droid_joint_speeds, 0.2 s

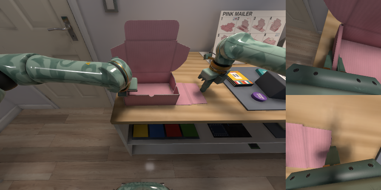R joints 110 55 -92 97 126 -109 57, 561 -308 862, 2 0 -100, 35 -94 1, 0. L joints 110 28 -96 120 90 -106 129, 547 78 876, 57 1 -82, 2 -100 0, 9. Torso joints 179. Base. Head 0 49. Camera 219 0 1207, 66 0 -75, 0 -100 0

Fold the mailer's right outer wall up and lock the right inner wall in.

[0.02, -0.04, -0.01, 0.03, 0.02, -0.01, 0.07, 1.00, -0.01, 0.01, 0.01, -0.01, 0.01, 0.01, -0.04, 1.00, 0.000, 0.000, 0.000, 0.00, 0.00, 0.00]
